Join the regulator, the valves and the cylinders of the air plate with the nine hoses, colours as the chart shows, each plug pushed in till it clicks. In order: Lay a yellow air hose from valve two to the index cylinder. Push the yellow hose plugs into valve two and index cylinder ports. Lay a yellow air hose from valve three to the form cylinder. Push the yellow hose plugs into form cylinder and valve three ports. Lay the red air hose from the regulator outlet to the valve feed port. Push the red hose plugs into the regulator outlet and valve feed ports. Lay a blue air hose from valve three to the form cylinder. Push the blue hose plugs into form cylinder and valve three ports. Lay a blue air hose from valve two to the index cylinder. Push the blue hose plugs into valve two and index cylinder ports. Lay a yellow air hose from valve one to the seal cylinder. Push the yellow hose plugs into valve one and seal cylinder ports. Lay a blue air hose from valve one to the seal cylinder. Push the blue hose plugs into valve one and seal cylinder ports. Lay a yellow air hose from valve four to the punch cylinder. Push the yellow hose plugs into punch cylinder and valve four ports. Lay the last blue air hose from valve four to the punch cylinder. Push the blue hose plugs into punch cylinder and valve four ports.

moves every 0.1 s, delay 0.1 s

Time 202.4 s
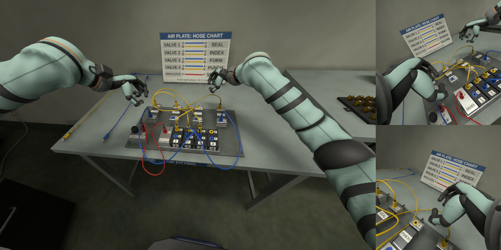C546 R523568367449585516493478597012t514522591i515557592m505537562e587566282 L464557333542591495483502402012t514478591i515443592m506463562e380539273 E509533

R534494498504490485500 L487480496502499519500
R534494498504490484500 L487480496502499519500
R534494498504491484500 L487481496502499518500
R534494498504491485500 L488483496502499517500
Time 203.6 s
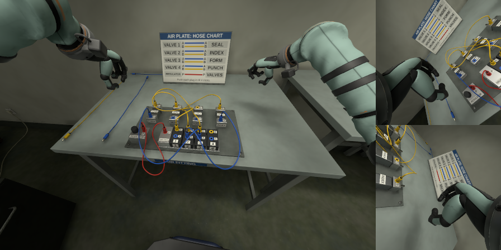C546 R569562366508597524439485578012t514522591i515557592m505537562e602554276 L451543330493600501485500401012t514478591i515443592m506463562e387527278 E509533

R532495497504492485500
R530495497504493486500
R523496497503494489500
R516497497502495493500
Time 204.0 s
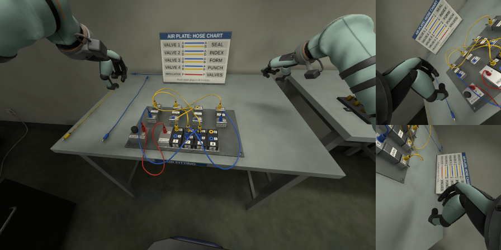C546 R584560366525591533427496568012t514522591i515557592m505537562e606552273 L451543331493600501485500401012t514478591i515443592m506463562e387527278 E509533

R509498498501497496500
hold
hold
R499498499
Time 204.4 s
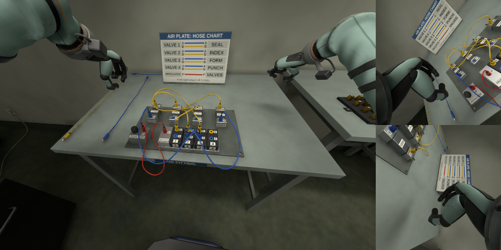C546 R589560365530588536424500565012t514522591i515557592m505537562e607552272 L451543331493600501485500401012t514478591i515443592m506463562e387527278 E509533

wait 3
R499498499
L499498499
R499499499
hold
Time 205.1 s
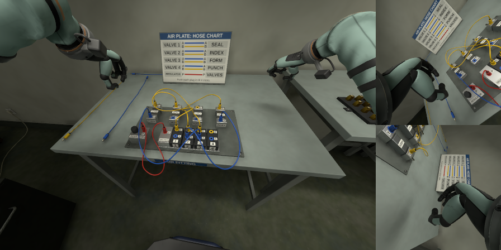C546 R588559366530588535424500565012t514522591i515557592m505537562e607551273 L451543331493600501485500401012t514478591i515443592m506463562e387527278 E509533

hold
B502501503
B508506511
B518513524
B527519536
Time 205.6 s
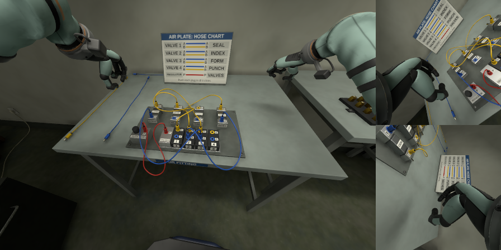C546 R588559366530588536424500565012t514522591i515557592m505537562e605552274 L451543331493600502485501401012t514478591i515443592m506463562e386527279 E508533

B534525547
B541531556
R498497499 L498499498 B546535563
L498498497500500500500 B549538568
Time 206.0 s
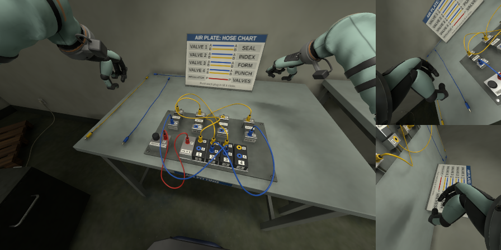C546 R588560366530589535424500565012t514522591i515557592m505537562e605552273 L450543331493600501485500401012t514478591i515443592m506463562e386527278 E508533

B551540571
B551540572
B550539571
B547537566
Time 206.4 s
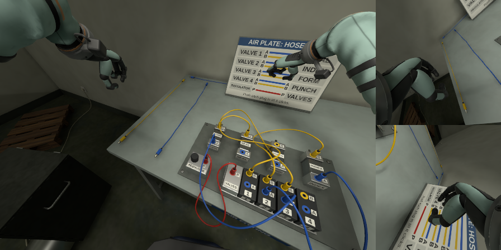C546 R588560366530589535424500565012t514522591i515557592m505537562e606551272 L451543330493600501485500401012t514478591i515443592m506463562e386527278 E509533

B543533560
B537528552
B530523542
B522516530
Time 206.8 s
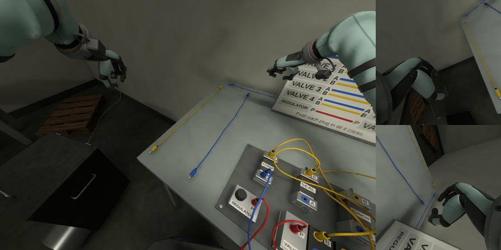C546 R588559365530589535424500565012t514522591i515557592m505537562e607551271 L451543330493600501485500401012t514478591i515443592m506463562e387527276 E509533

L503497496 B513509518
hold
hold
hold
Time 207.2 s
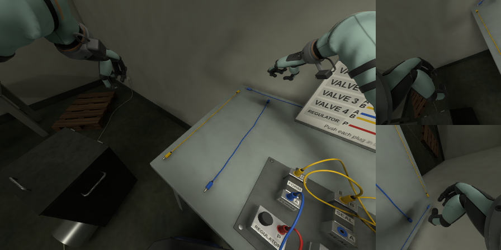C547 R589559365531588535424501565012t514522591i515557592m505537562e608551271 L451543330493600501485500401012t514478591i515443592m506463562e388526276 E509533

hold
hold
hold
hold
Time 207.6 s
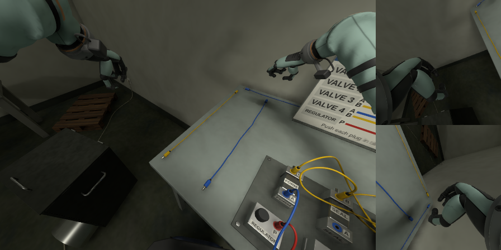C546 R588559366530588535424500565012t514522591i515557592m505537562e606551273 L451543331493600501485500401012t514478591i515443592m506463562e387527278 E509533

hold
hold
hold
R504507505502500498500
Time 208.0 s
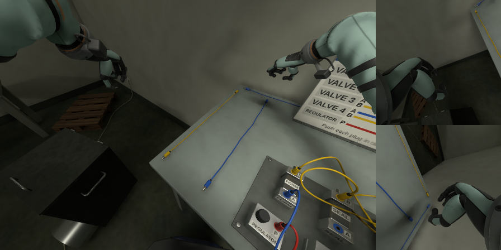C546 R588559366530588536424500565012t514522591i515557592m505537562e606551273 L451543330493600501485500401012t514478591i515443592m506463562e387527278 E509533

R510515512504500496500
R515522518506500495500
R518527522508500494500
R520531525509500493500
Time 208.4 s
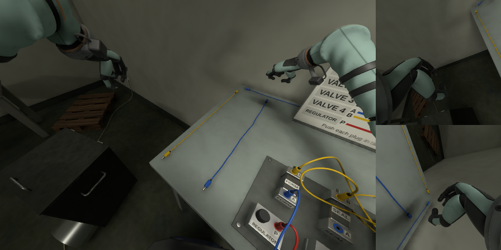C546 R592566371534585540424500565012t514522591i515557592m505537562e605555273 L451543331493600501485500401012t514478591i515443592m506463562e387527278 E509533

R521532526509500493500
R520534525509500492500
R519534524509500492500
R514535517507500495500
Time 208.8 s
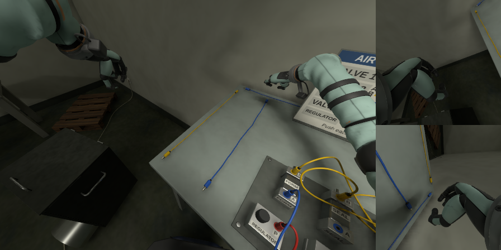C546 R601580383542576550424500565012t514522591i515557592m505537562e600561276 L451543330493600501485500401012t514478591i515443592m506463562e387527278 E509533

R508534509504500497500
R504528503502500498500
R500520499
R499510497
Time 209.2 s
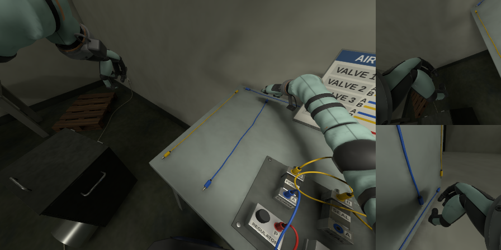C546 R606595389546570555423500564012t514522591i515557592m505537562e594565279 L451543330493600501485500401012t514478591i515443592m506463562e387527278 E509533

R499502497
hold
hold
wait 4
R499497496
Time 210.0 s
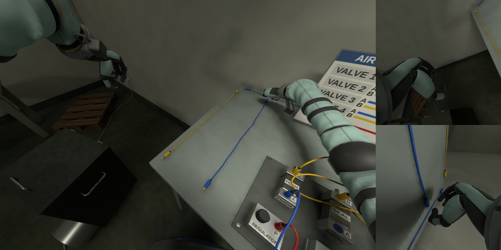C546 R606598389546570555424500564012t514522591i515557592m505537562e593566279 L451543330493600501485500401012t514478591i515443592m506463562e387527278 E509533

hold
hold
hold
R500503501500498500500
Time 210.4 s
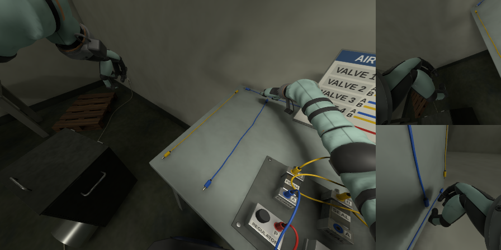C546 R606598389546570555424500564012t514522591i515557592m505537562e594567279 L451543330493600501485500401012t514478591i515443592m506463562e387527278 E509533

R500507504501497500500
R499507503501497500500
R499506499500498499500
R498503497e487490507
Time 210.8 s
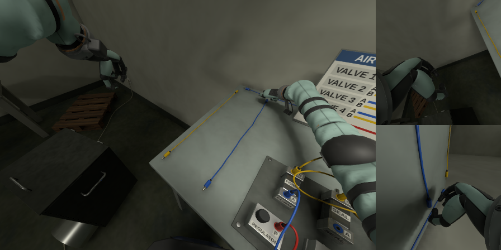C546 R606601391544569557421499562012t514522591i515557592m505537562e587562283 L451543330493600501485500401012t514478591i515443592m506463562e387527278 E509533

Re493494504
hold
hold
R499497495e503505498
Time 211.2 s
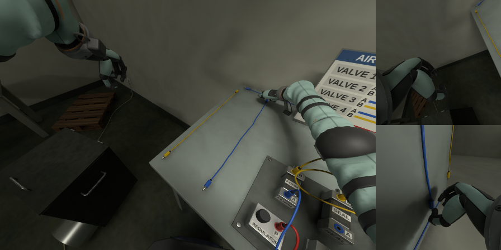C546 R606602391544569557421500561012t514522591i515557592m505537562e584559285 L451543330493600501485500401012t514478591i515443592m506463562e387527278 E509533

R499496495e513516494 L500502499
Re520523492 L501507500e500503501
Re520524494 L501511500e500506501
Re518522497 L501512500500500500500e500510502
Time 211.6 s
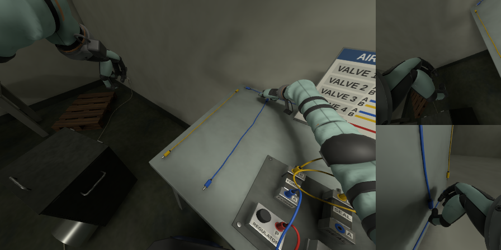C547 R606600390545569557421500561012t514522591i515557592m505537562e589564282 L451544330493600501485500401012t514478591i515443592m506463562e387526277 E509533

Re514520499 L500511499e500512504
R499498498e510515500 L499508498e500512503
Re505509501 L500504497e500508503
L500500496
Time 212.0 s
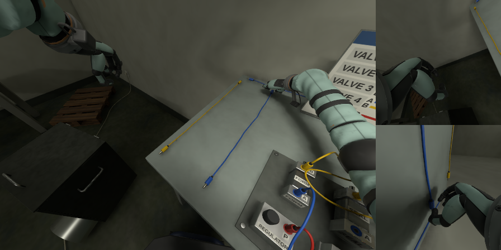C549 R605592385544569557421501561012t514522591i515557592m505537562e596565275 L450541325493600501485500401012t514478591i515443592m506463562e385522272 E509533

L500497497
hold
hold
hold
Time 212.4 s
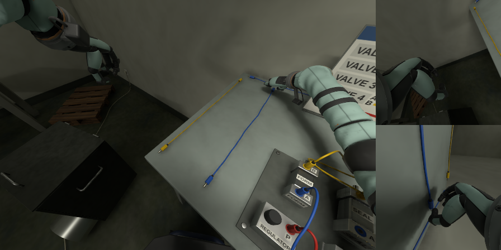C549 R605591385544569557421500561012t514522591i515557592m505537562e597564275 L450540324493600501485500401012t514478591i515443592m506463562e385522272 E509533

R500499498
hold
R500500497
R500503497500499500500
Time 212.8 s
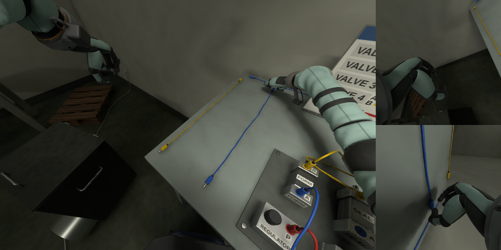C549 R605591385544569557421500561012t514522591i515557592m505537562e597564275 L450540324493600501485500401012t514478591i515443592m506463562e385522271 E509533

R500505497501498500500
R500506497
R500505498
R499503498
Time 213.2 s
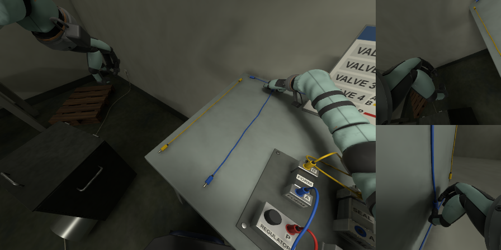C549 R605594385543569559420500560012t514522591i515557592m505537562e597566274 L450540324493600501485500401012t514478591i515443592m506463562e385522272 E509533

R499502498
R500501498
hold
L501499499
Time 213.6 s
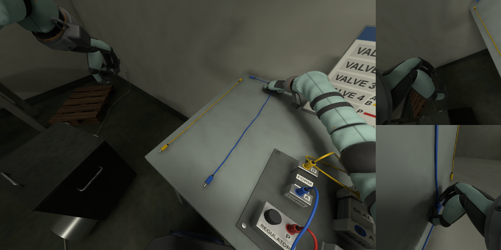C549 R605595385543568559420500560012t514522590i515557592m505537562e596567275 L450540325493600501485500401012t514478591i515443592m506463562e385522272 E509533

R500500498
hold
Rt501501500i500498500
Rt501505500i500495500
hold
Ri501495500
Ri501495500
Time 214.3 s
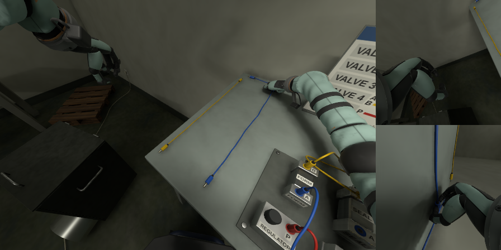C549 R605595385543569559420500560006t514526590i515554592m505536562e596566275 L450541325493600501485500401012t514478591i515443592m506463562e385522272 E509533

Ri501495500
Rt500501500i500495500
Rt500502500i500497500
Rt501502499i501496498
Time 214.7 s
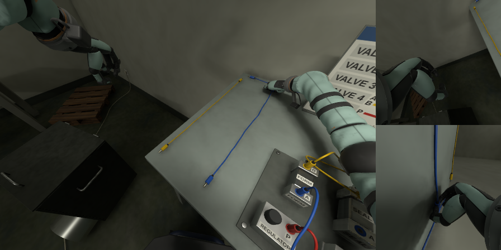C549 R605595385543569559420500560004t514527590i515550592m505536562e596566275 L450541325493600501485500401012t514478591i515443592m506463562e385522272 E509533

Rt501507496i502492495m500500498
Rt502512493i503487492m500500497
Ri502488493
Rt502513494i503487493m500500497
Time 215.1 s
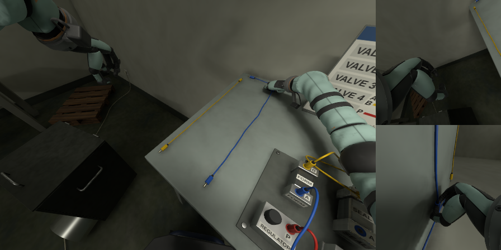C549 R605595385543569559420500560002t514528590i515549591m505537559e596566275 L450541324493600501485500401012t514478591i515443592m506463562e385522272 E509533

hold
Rm501500497
hold
R501491498
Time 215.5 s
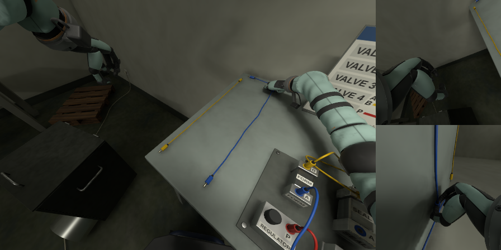C549 R605595385543569559420500560002t514528590i515549591m505537556e596567275 L450540324493600501485500401012t514478591i515443592m506463562e385522272 E509533

R500478498m500500498
R495465496t501510495i502490495m500500498
R488458493501499500500t500506497i501494497m500500498
R480455491502499499500t500505497m500501498
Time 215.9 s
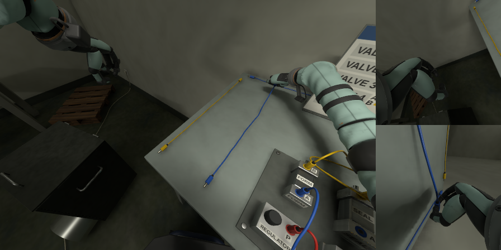C549 R603585384543569559420500559002t515528590i515549592m506537554e598564274 L450540324493600501485500401012t514478591i515443592m506463562e385522271 E509533

R473455490503500498500
R470457489503499498500t501507496i502492496
R470458489503499498500t501509496i502491495
R469457489503499498500t502510495i502490494
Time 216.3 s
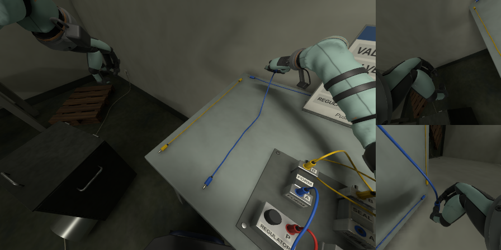C549 R592566381545565562419500559003t514528590i516549592m506538552e602559273 L450540324493600501485500401012t514478591i515443592m506463562e385522272 E509533

R469456489503499498500t501507497i501493496
R469457489503499499500t501505498i500494497
R470457490503499499500
R470457490502499498500
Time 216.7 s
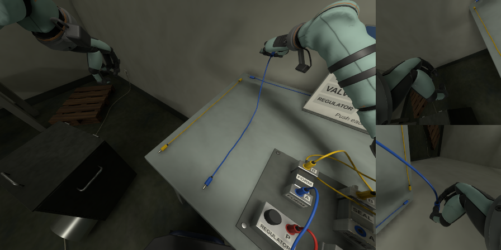C549 R578547376546561565418499558003t515527590i515549592m506538552e601553274 L450540324493600501485500401012t514478591i515443592m506463562e385522272 E509533

R470457489502499498500
R469457489503499498500
R469457489503499498500
R470457489503499498500
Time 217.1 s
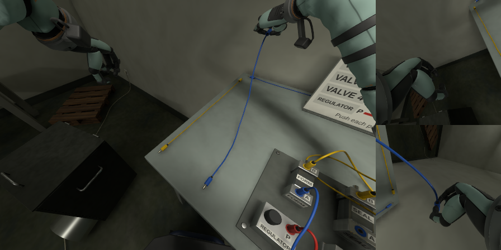C549 R565529373547556568418500557003t515527590i515549592m506538552e595543278 L450540324493600501485500401012t514478591i515443592m506463562e385522272 E509533

R470457489503499498500
R470457489503499498500
R470457489503499499500
R470457489504500498500
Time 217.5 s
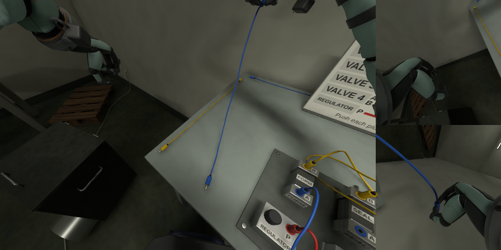C549 R551510368547552571417500555003t515527590i515549592m506538552e586532281 L450540324493600501485500401012t514478591i515443592m506463562e385522272 E509533

R470457489504500498500t500506497
R470457489503499498500
R470457489503499498500
R471457488504500498500t501508496i502493496
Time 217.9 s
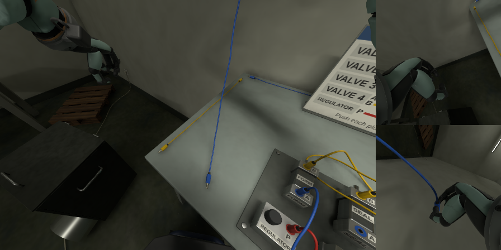C549 R538491365548547574416500555003t515527590i515549592m506538552e574519281 L450540324493600501485500401012t514478591i515443592m506463562e385522272 E509533

R474459486504500498500t501509495i502491495
R496475483503505498500t501511495i502490494
R523497479502511499500t501512494i501489493
R540513480501513500500t501510495i501490494e535513502
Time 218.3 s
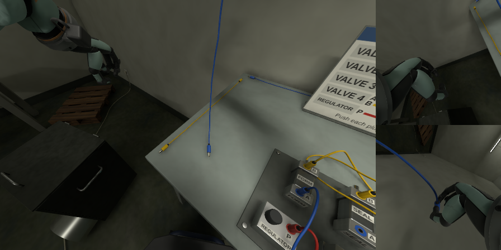C549 R532478359554543573419500559003t514528590i517549592m506538552e564508278 L450541324493600501485500401012t514478591i515443592m506463562e386522272 E509533

R546521483500513500500t502511495i500489493
R546524483500513500500t503511494i499488492
R544523483500513500500
R544523483499513500500i503488493
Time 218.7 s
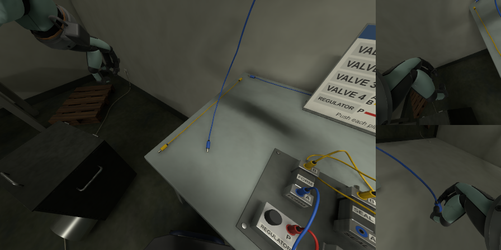C549 R551487350567541562432499574002t514528589i515548591m506538552e580515277 L450540324493600501485500401012t514478591i515443592m506463562e385522271 E509533

R544523483499513501500t502512494
R545524483499513501500
R546525483499513500500
R546524483499513500500
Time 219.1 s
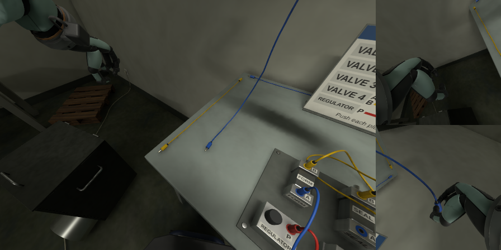C549 R570497343577542548447499585002t515528589i515548591m506538552e595522274 L450540324493600501485500401012t514478591i515443592m506463562e385522272 E509533

R545523483499514500500
R544523483499514500500
R544523484500513500500
R544523484500513501500
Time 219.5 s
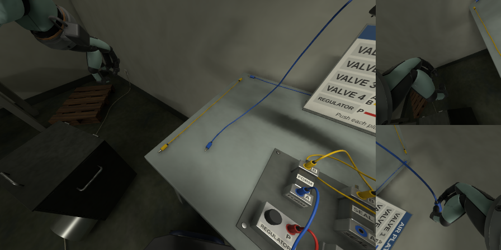C549 R590508336585542532465499594002t515528589i515548591m506538552e608528266 L450540324493600501485500401012t514478591i515443592m506463562e385522272 E509533

R543523484499513501500
R541521484499512500500
R539519485500512500500
R532516488500510500500
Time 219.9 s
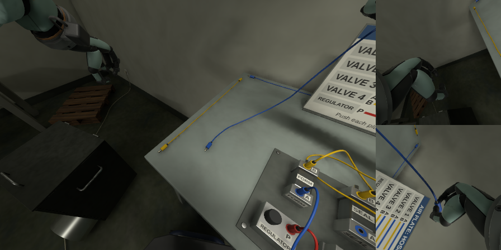C549 R608518329589542516483499598002t515528589i515548591m506538552e618533256 L450540324493600501485500401012t514478591i515443592m506463562e385522272 E509533

R523511491500507500500t501509496i502491495
R512505494500504500500t500505498i501494497
R503501497i501495497
Rt501505498
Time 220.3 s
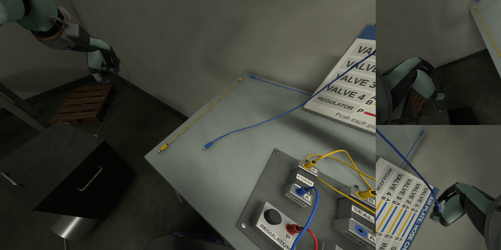C549 R617523326590542508492499600002t515528590i515548591m506538552e622535250 L450540324493600501485500401012t514478591i515443592m506463562e385522272 E509533

hold
hold
hold
R500498499
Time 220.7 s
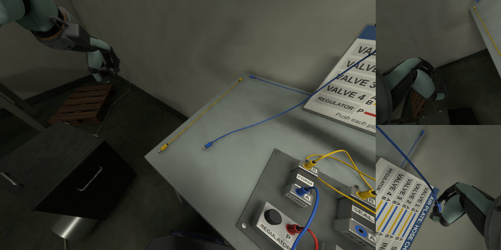C549 R617523326590542508492499600003t515528590i515549591m506538552e622535250 L450540324493600501485500401012t514478591i515443592m506463562e385522272 E509533

R500499500
hold
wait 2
B499499501
B494493504
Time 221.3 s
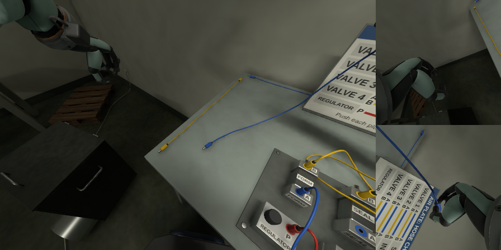C549 R617523326590542508492499600003t515528590i515549591m506538552e622536250 L450540324493600501485500401012t514478591i515443592m506463562e385522272 E509533

B487485510
B480475516
B473467521
B468460526
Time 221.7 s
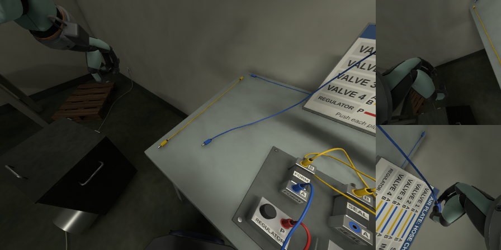C549 R617523326590542508492500600003t515528590i515549591m506538552e624535248 L450540324494600500485500401012t514478591i515443592m506463562e386521270 E509533

B464455529
B461452531
B459450532
B460450532
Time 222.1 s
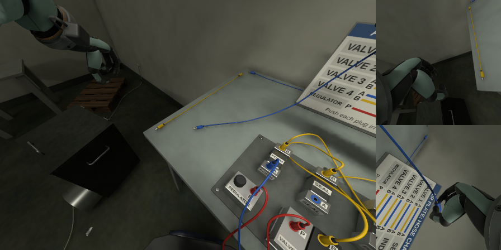C549 R617523326590542508492499600003t515528590i515549591m506538552e623535250 L450540324493600501485500401012t514478591i515443592m506463562e385522272 E509533

B461451531
B464455529
B468461526
B473468521
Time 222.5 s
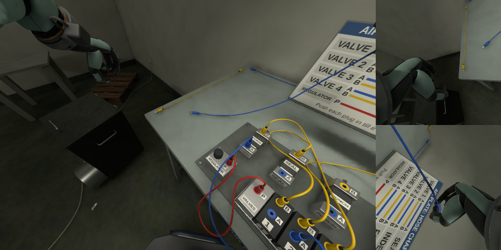C549 R617524326590542508492499600003t515528590i515549591m506538552e622536251 L450540325493600501485500401012t514478591i515443592m506463562e385522273 E509533

B480475516
B487484510
B494493504
hold
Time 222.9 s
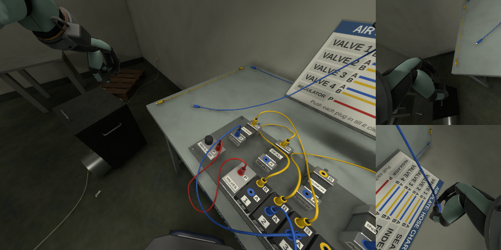C549 R617524327590542508492499600003t515528590i515549591m506538552e621536252 L450540325493600501485500401012t514478591i515443592m506463562e384522273 E509533

hold
hold
R501497496500500500500
hold
